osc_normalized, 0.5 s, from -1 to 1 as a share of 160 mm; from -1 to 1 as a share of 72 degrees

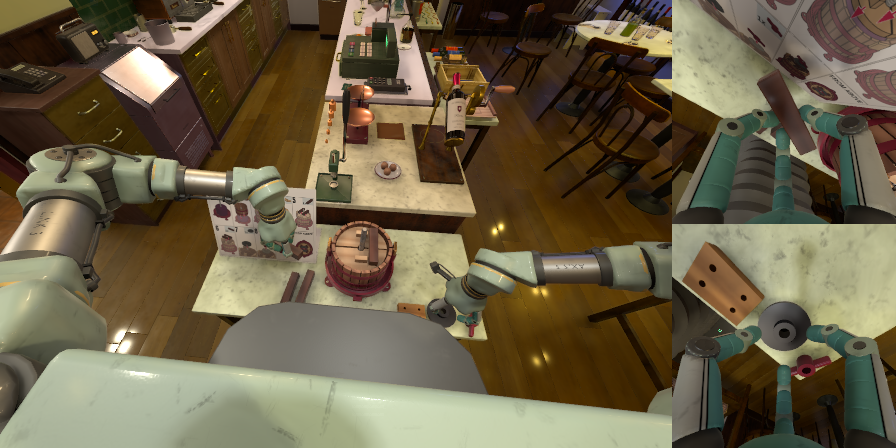R 328 -283 714, 0 0 -100, 31 -95 0, 59, tips 0 -37 146, 33 19 146, -32 19 146. L 429 188 791, -2 1 -100, 92 -39 -2, 22, tips 0 28 148, 12 -7 145, -12 -9 146. Base. Head 5 54. Camera 98 6 1389, 58 6 -81, 9 -100 0

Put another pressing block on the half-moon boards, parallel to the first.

[0.000, -0.002, -0.001, 0.000, 0.000, 0.000, 0.17, 0.000, 0.000, 0.000, 0.000, 0.000, 0.000, 0.000, 0.000, 0.000, 0.233, -0.355, 0.295, 0.026, -0.003, 0.539, 0.89, 0.000, 0.000, 0.000, 0.000, 0.000, 0.000, 0.000, 0.000, 0.000, 0.000, 0.000, 0.000, 0.000, 0.000]
